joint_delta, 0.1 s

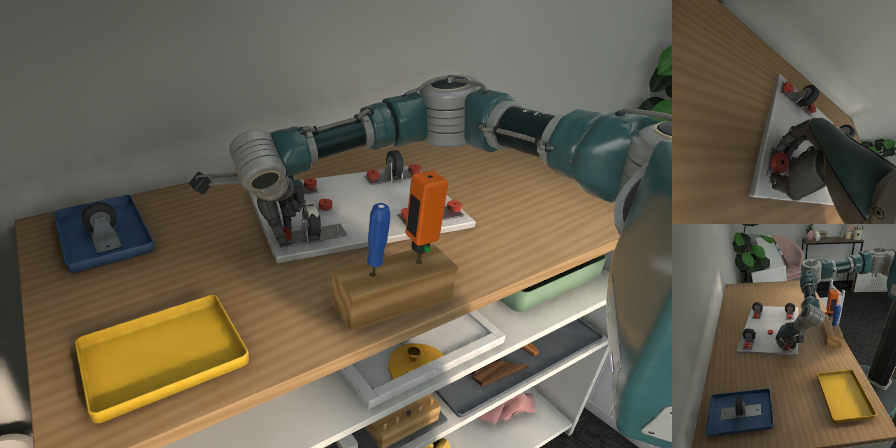R joints 85 37 -95 80 55 -103 104, 608 -255 37, -19 -9 -98, 42 -91 0, 31, tips 15 24 124, 24 69 126, 6 70 125, -10 40 66, -22 39 60. Torso joints 612. Base. Camera 232 443 557, 30 -79 -54, -93 -37 3

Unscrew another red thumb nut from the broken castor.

R490463516425531447571492t500504500i500496500m500496500r500500500l500500500 T502 B500500500
